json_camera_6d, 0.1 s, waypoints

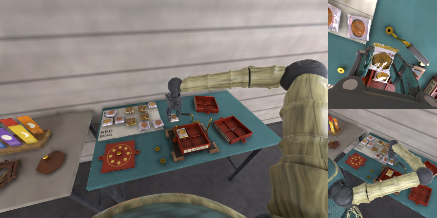R 64 46 823, 0 74 67, 96 -19 21, 51. Base. Head -10 41. Camera 695, 0 -75 -66
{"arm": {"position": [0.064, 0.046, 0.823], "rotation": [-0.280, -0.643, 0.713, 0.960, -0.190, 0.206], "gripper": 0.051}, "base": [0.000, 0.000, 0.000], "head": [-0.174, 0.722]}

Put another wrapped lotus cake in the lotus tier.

{"arm": {"position": [0.148, 0.072, 0.785], "rotation": [-0.249, -0.640, 0.727, 0.969, -0.170, 0.182], "gripper": 0.050}, "base": [0.000, 0.000, -0.001], "head": [-0.171, 0.722]}
